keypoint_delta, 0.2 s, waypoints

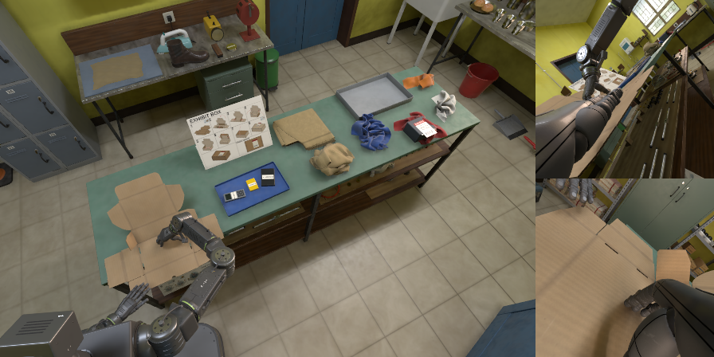R -486 1344 479, -3 100 0, -97 -3 -26, 81, tips 13 -9 103, 17 87 105, 3 90 105, -11 90 102, -23 88 85. L -578 1375 213, 25 88 41, -46 48 -74, 25, tips 47 -87 62, 23 -121 81, 3 -129 86, -15 -121 82, -33 -101 74. Base. Camera 2177, -1 85 53, 100 1 0

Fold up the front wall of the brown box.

R497510500498498496517504501t500504501i500503499m500496502r501499501l499500500 L521516483508497512509486516t499500500i499500500m500501500r500500500l499498497 B500500500
